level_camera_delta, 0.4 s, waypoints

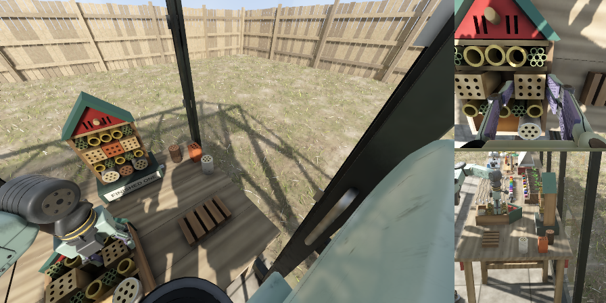R -302 461 138, -1 100 0, 75 1 66, 61. Base. Camera 563, 0 65 76, 100 0 0

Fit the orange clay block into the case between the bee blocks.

R515462549500501500503 B500500500
